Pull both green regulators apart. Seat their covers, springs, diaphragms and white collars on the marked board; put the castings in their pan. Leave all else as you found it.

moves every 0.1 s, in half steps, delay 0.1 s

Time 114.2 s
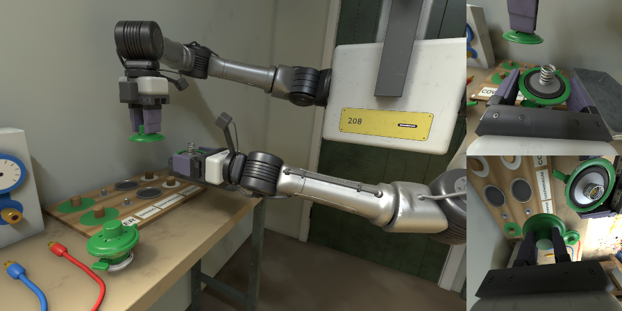C516 R447528379501600500586499449027e467480458 L475539380414500551551500586078e593544336

R401564500
R402564500
R403564502
R405564501
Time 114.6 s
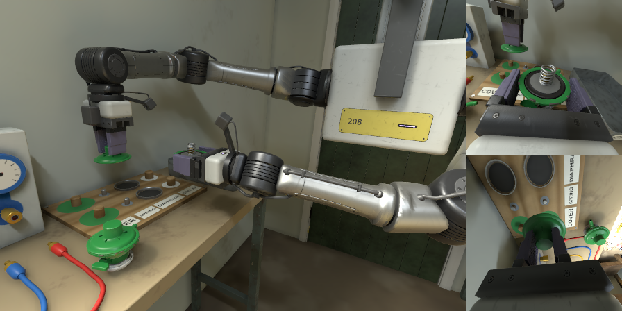C516 R427540379501600500586499449027e466485450 L474539380414500551551500586078e593544335

R407564500
R413562499
R432558500
R454552500
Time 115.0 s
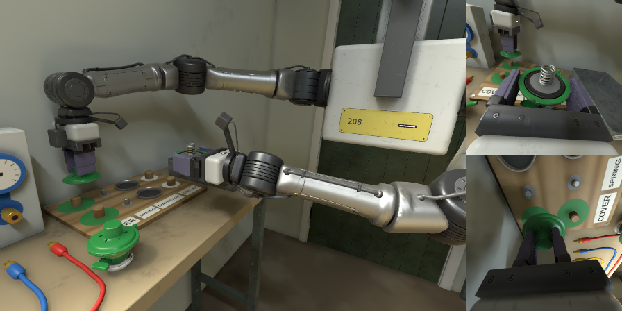C516 R410553380501600500586499449027e466493437 L474539380414500551551500586078e593544335

R477538500
R492526500
hold
R498504501
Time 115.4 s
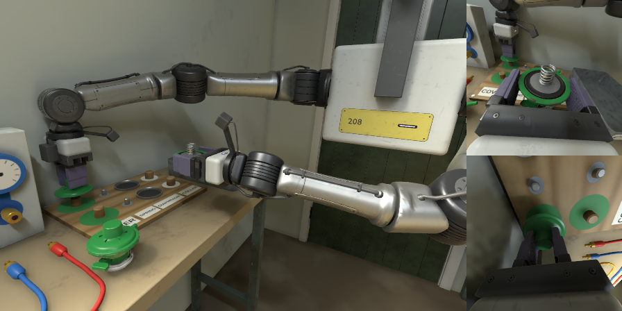C516 R407558380500600500586500449027e467497433 L475539380414500551551500586078e593544335

hold
hold
hold
R500506500
R500512500e501500496
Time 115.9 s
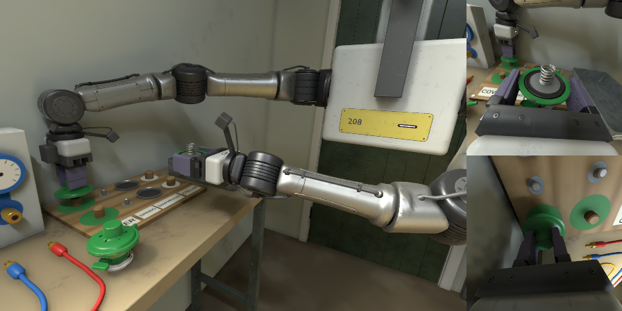C516 R407559380500600500586500449027e467497433 L475539380414500551551500586078e593544335

R500520500e502504493 Le499496498
R500526500
R498532501
R500528500
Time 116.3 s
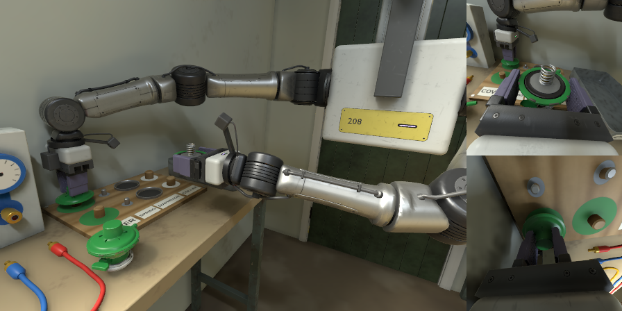C516 R407564380500600500586500449027e467499431 L475539380414500551551500586078e593543335

R500522500
R499516498500500500511
hold
hold
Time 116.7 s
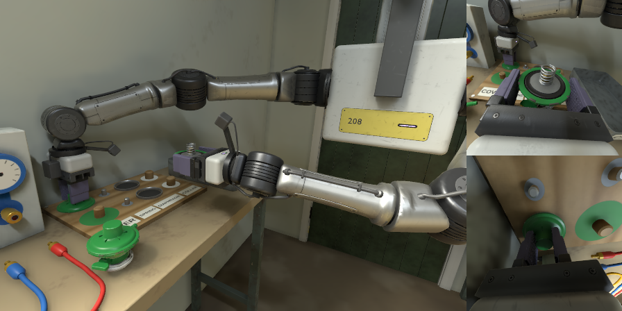C516 R407567380500600500586500449028e468501430 L474539380414500551551500586078e593543335

hold
hold
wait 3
R500492500
R500480500
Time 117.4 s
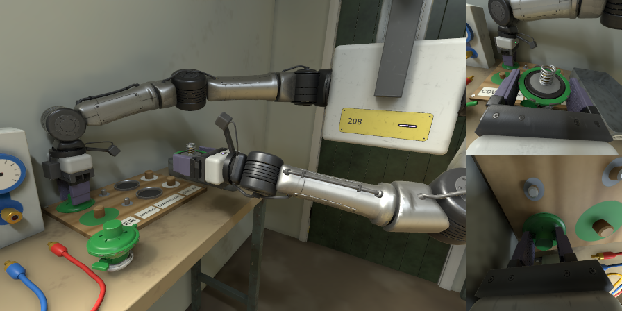C516 R407568380500600500586500449038e467501430 L475539380414500551551500586078e593543335

R506460500
R516444500500500500497
R539434500
R562434500e493448564
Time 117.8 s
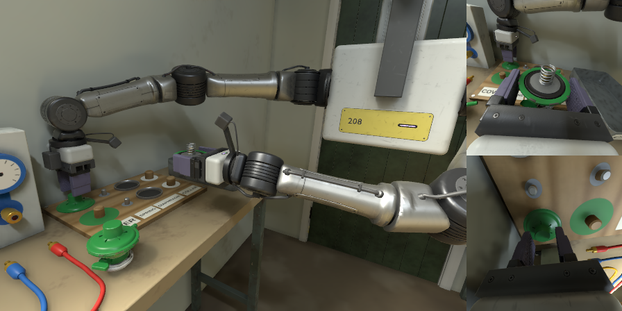C516 R409559380500600500586500449038e466494437 L474539380414500551551500586078e593543335

R581438501e496452569
R593442500e499462565
R597444498e501472558
R599442498e505470550
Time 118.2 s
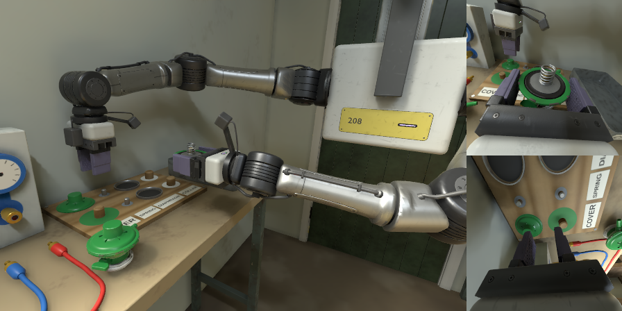C516 R426546380500600500586500449035e466486451 L474539380414500551551500586078e593543335

R597442498
R597444498
R597442498
R599444498
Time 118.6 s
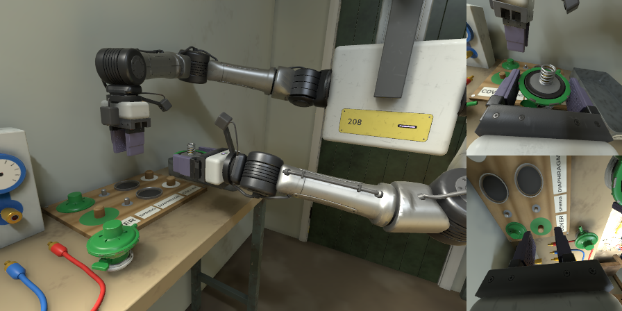C516 R446534379499600500586500449035e467481459 L474539380414500551551500586078e593543335

R597454498
R595466497
R588484497e502486499
R580500497e501488498
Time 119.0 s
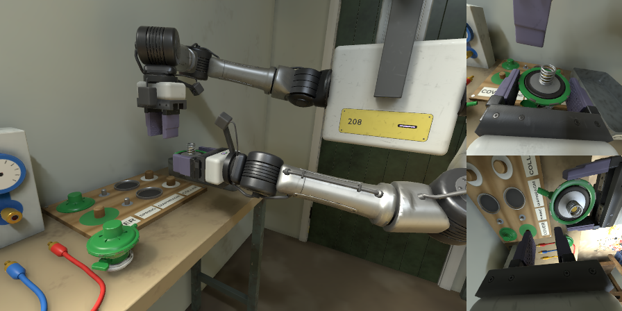C516 R466525379500600500586500449035e468479461 L474539380414500551551500586078e593543335

R560520498
R537534500
R516540500
R504538499
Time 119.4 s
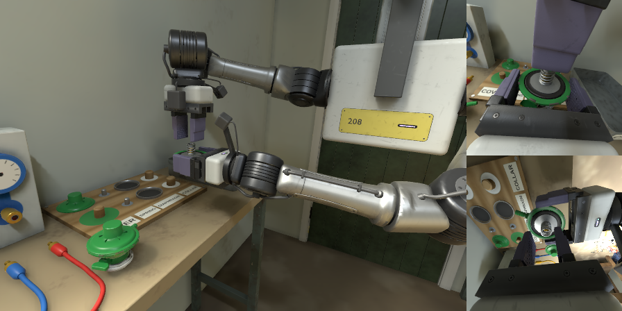C516 R476530379500600500586500449035e468480460 L475539380414500551551500586078e593543335

R500528500
R500518500
R498508501
hold
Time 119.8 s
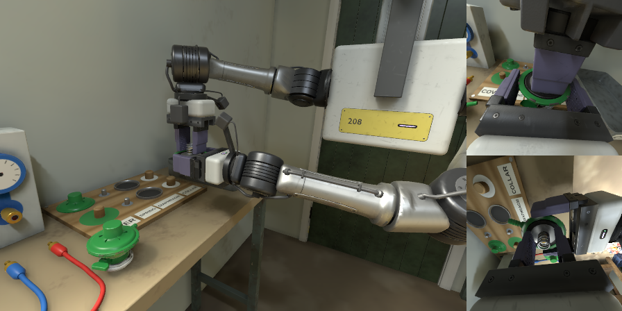C516 R477535379500600500586500449035e467481460 L475539380414500551551500586078e593543335

hold
R500500500500500500478
hold
hold
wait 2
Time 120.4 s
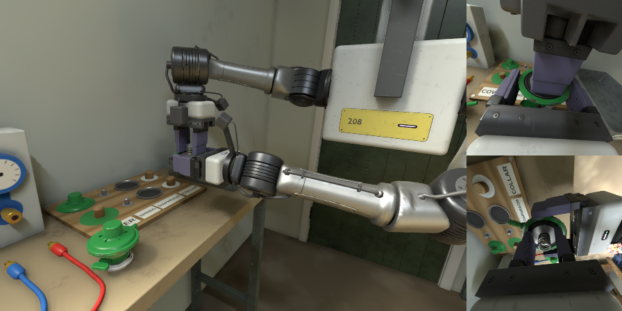C516 R477535379500600500586500449028e467481460 L475539380414500551551500586078e593543335

hold
hold
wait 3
R499492498
R499482498
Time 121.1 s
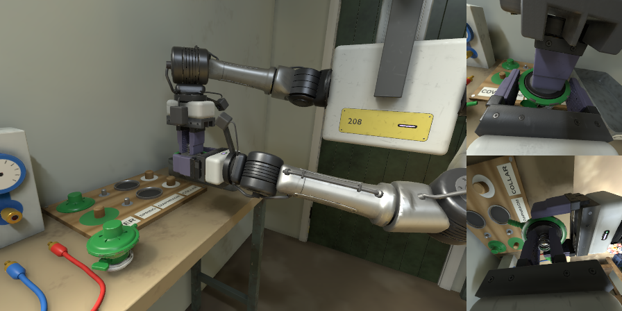C516 R477535379500600500586500449019e467481460 L475539380414500551551500586078e593543335

R496464501
R488452503
R465454509
R440468514e503494520
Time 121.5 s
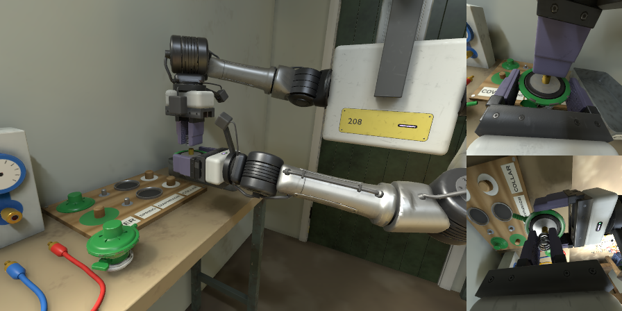C516 R475528379500600500586500449019e468479461 L475539380414500551551500586078e593543335

R416492521e502504524
R404518526e501510520
R402544527
R403556524
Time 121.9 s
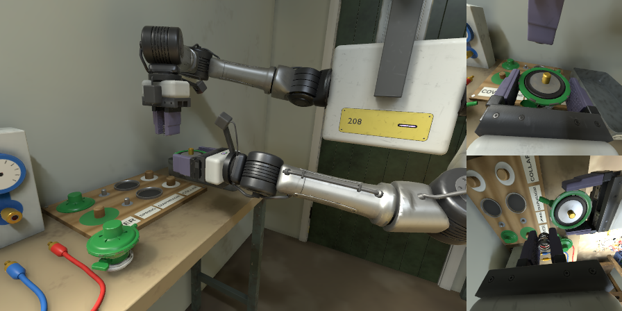C516 R458528384501600500586499449019e468481465 L474539380414500551551500586078e593543335

R405566524
R405566524
R405566526
R405566524
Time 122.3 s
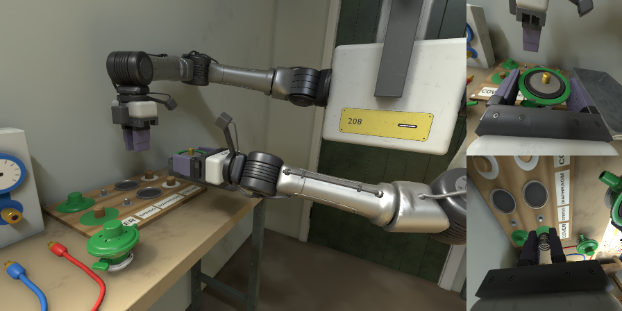C516 R438541389501600500586499449019e467486464 L475539380414500551551500586078e593543335

R407566523e494516471
R415566521
R432560516
R453554511
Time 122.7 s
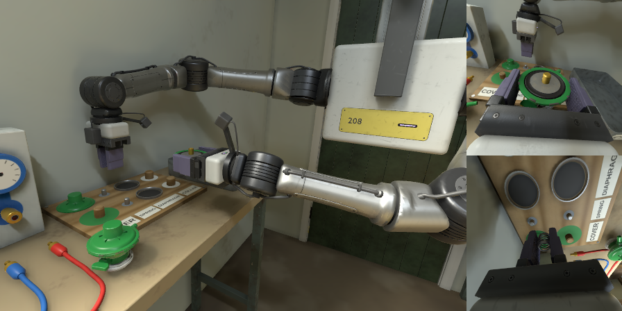C516 R420554394501600500586499449019e466490458 L474539380414500551551500586078e593543335

R476540504
R492526500
R499512498
hold
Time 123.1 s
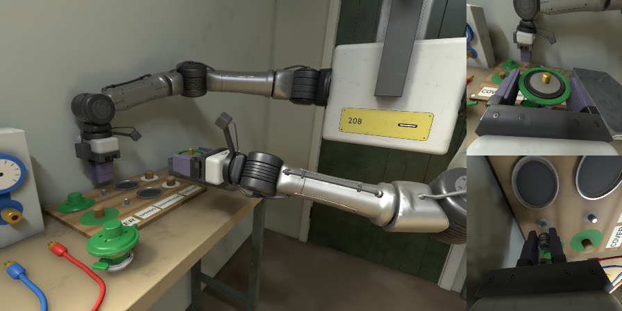C516 R416561395500600500586500449019e466493455 L475539380414500551551500586078e593543335

hold
hold
R500506500
R500512500
R502520499
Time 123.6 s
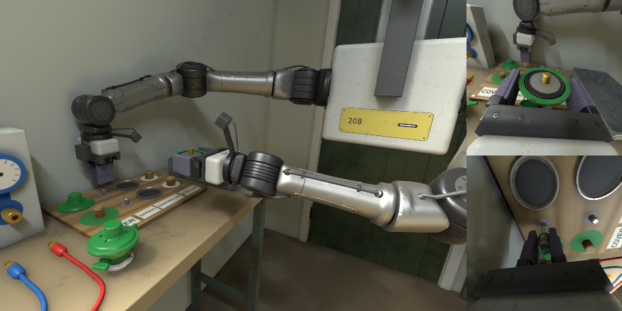C516 R416562395500600500586500449019e466493455 L474539380414500551551500586078e593543335

R502526499
R500530500
R500528500
R500522500
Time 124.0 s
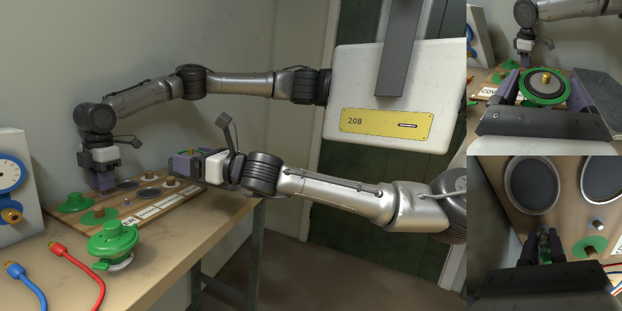C516 R416567395500600500586500449020e466496454 L474539380414500551551500586078e593543335

R500514500500500500511
hold
R499502498
R499500498
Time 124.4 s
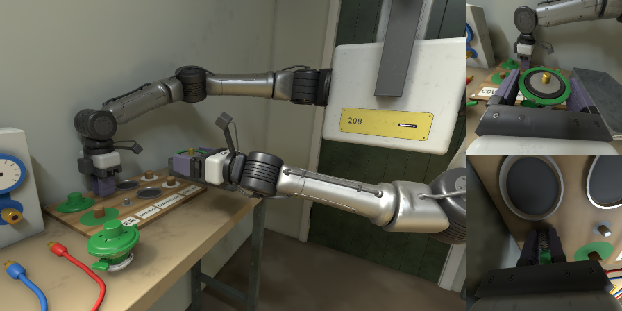C516 R416570395500600500586500449019e466497453 L475539380414500551551500586078e593543335

hold
hold
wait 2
R500490500
R502478499
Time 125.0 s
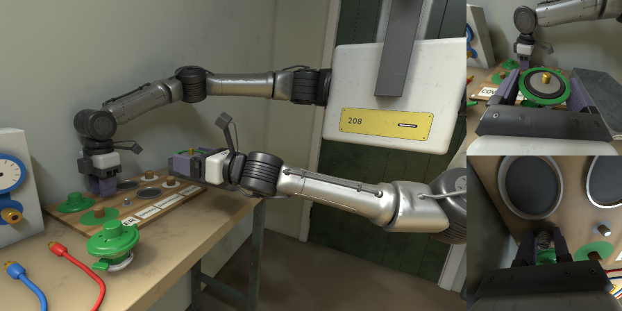C516 R416570394500600500586500449030e466496453 L474539380414500551551500586078e593543335

R508456498e502476514 Le500502500
R517440495500500500497e504466522
R541428489
R564426483
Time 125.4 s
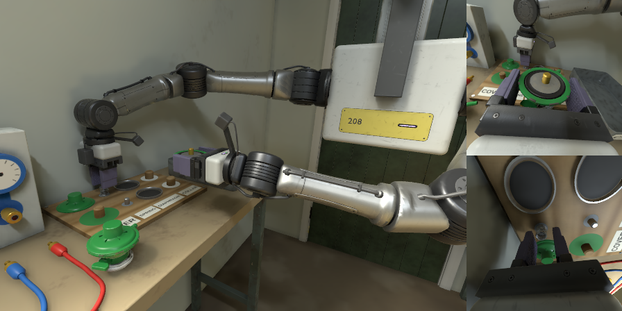C516 R418560394500600500586500449030e466491458 L474539380414500551551500586078e593543335

R584428479
R591430477
R593432477
R593432475
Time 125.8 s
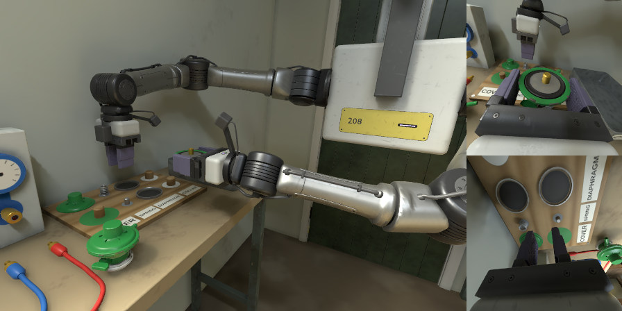C516 R435545390500600500586500449027e467486465 L475539380414500551551500586078e593543335

R593432475e505476509
R595434474e504470499
R595440474
R595452474
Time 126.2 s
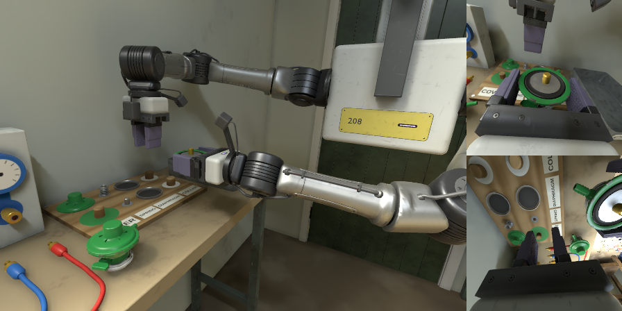C516 R455531385500600500586500449027e468481465 L474539380414500551551500586078e593544335

R591472475
R585492477
R566514482
R544530488
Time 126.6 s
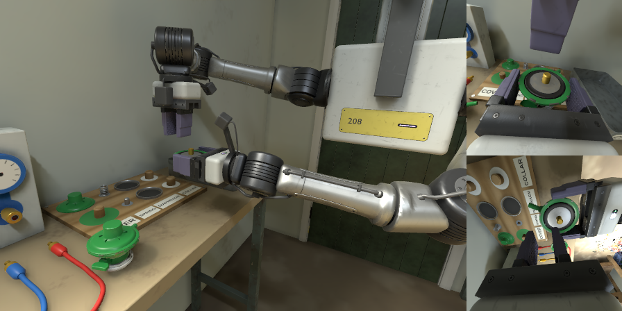C516 R473527380500600500586500449027e468479461 L474539380414500551551500586078e593543335

R521540494e498504492
R508542498e498506494
R500530500
R498520501
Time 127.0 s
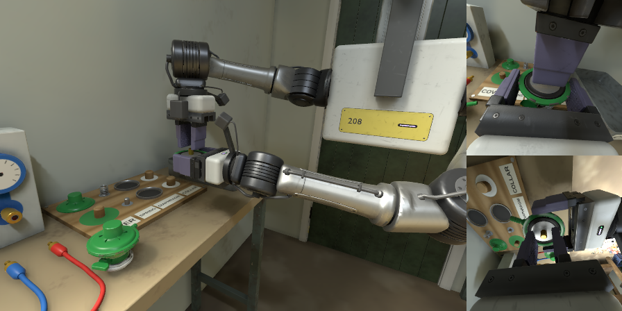C516 R477534379500600500586500449027e467481459 L474539380414500551551500586078e593543335

hold
hold
R500500500
R500500500500500500472
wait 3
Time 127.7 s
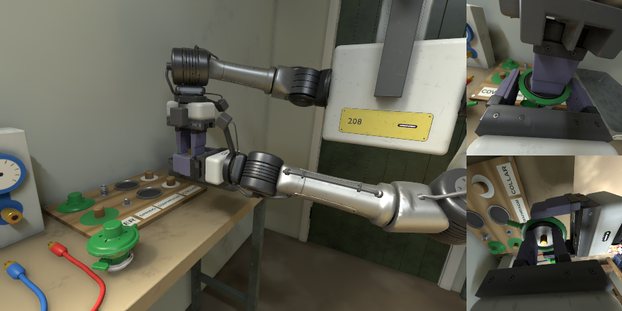C516 R477536379500600500586500449027e467481460 L475539380414500551551500586078e593543335

hold
hold
hold
hold
